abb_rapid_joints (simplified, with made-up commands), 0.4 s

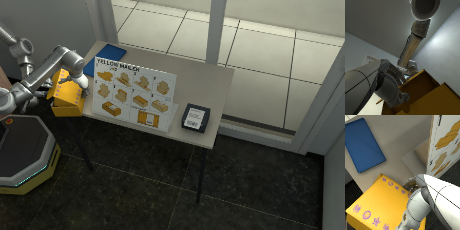R joints 61 21 -49 77 72 -101 56, 623 -23 907, -73 7 -68, 68 11 -73, 104, tips 8 -15 130, 25 117 132, 6 118 133, -11 118 128. L joints 23 11 -76 75 -101 -92 113, 514 -37 900, 100 8 -4, -4 -1 -100, 28, tips 15 -30 134, 25 -74 135, 6 -75 135, -11 -72 131. Torso joints 751. Base. Camera 1226 -1086 2090, -5 61 -79, 100 7 -1
T_ROB_R: MoveAbsJ [61.2,20.9,-49.2,76.5,71.8,-100.5,56.1], v10, fine, tool0;
T_ROB_R: g_MoveTo 103.7;
T_ROB_R: Set_thumb [8.2,-14.8,130.3];
T_ROB_R: Set_index [25.5,116.6,132.0];
T_ROB_R: Set_middle [6.4,117.9,132.6];
T_ROB_R: Set_ring [-11.1,118.1,128.2];
T_ROB_L: MoveAbsJ [22.8,11.4,-76.0,75.1,-101.0,-91.6,113.5], v10, fine, tool0;
T_ROB_L: g_MoveTo 28.4;
T_ROB_L: Set_thumb [15.2,-30.0,134.4];
T_ROB_L: Set_index [24.9,-74.1,134.9];
T_ROB_L: Set_middle [6.5,-75.0,134.7];
T_ROB_L: Set_ring [-11.1,-71.8,131.2];
Set_torso [751.1];
Set_base [0.0,0.0,0.0];

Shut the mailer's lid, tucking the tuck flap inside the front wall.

T_ROB_R: MoveAbsJ [61.2,20.9,-49.2,76.3,72.0,-100.7,56.1], v10, fine, tool0;
T_ROB_R: Set_thumb [7.8,-14.8,130.2];
T_ROB_R: Set_index [25.3,116.6,133.0];
T_ROB_R: Set_middle [6.5,113.0,133.6];
T_ROB_R: Set_ring [-11.1,117.9,128.2];
T_ROB_L: MoveAbsJ [21.0,12.0,-74.7,80.6,-94.8,-86.7,109.0], v60, fine, tool0;
T_ROB_L: g_MoveTo 26.9;
T_ROB_L: Set_thumb [15.4,-30.1,134.6];
T_ROB_L: Set_index [23.8,-73.3,134.9];
T_ROB_L: Set_middle [6.7,-72.9,134.8];
T_ROB_L: Set_ring [-11.1,-72.0,131.1];
Set_base [-0.1,0.0,0.0];
